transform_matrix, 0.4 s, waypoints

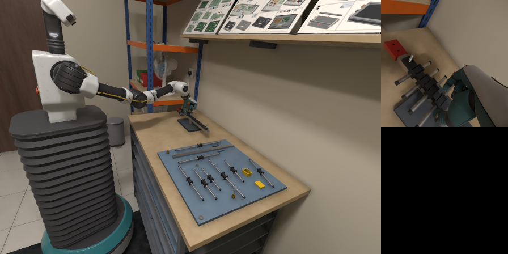R 734 -90 84, -1 0 -100, 99 16 -1, 27, tips 15 18 124, 15 76 125, 7 43 74, -10 40 65, -21 39 59. Base. Camera -63 -1043 542, 60 68 -42, 78 -62 9
matrix: -0.160 0.987 -0.014 0.734 0.987 0.160 -0.001 -0.090 0.001 -0.014 -1.000 0.084; gripper: 0.027; thumb: 0.015 0.018 0.124; index: 0.015 0.076 0.125; middle: 0.007 0.043 0.074; ring: -0.010 0.040 0.065; little: -0.021 0.039 0.059
base: 0.000 0.000 0.000

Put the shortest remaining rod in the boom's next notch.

matrix: -0.049 0.999 -0.014 0.712 0.999 0.049 0.006 -0.130 0.007 -0.014 -1.000 0.110; ring: -0.010 0.041 0.065; little: -0.021 0.039 0.060
